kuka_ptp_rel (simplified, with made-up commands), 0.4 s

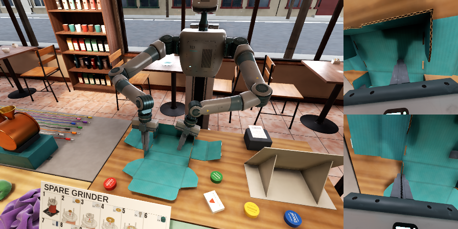R joints 71 36 -80 89 -115 82 -125, 703 -226 62, 19 -1 -98, 5 100 0, 2. L joints 72 17 -93 91 67 -65 76, 620 -55 16, 16 -27 -95, 5 96 -27, 0. Torso joints 675. Base. Camera 1375 62 756, -81 -17 -56, -20 98 -1

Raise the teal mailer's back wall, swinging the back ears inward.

R: PTP_REL {A1 -0.93, A2 3.56, A3 -0.24, A4 9.98, A5 -0.73, A6 1.85, A7 6.16}
R: GRIP(3.3)
L: PTP_REL {A1 -0.02, A2 -0.01, A3 0.01, A4 -0.09, A5 0.05, A6 0.03, A7 -0.08}
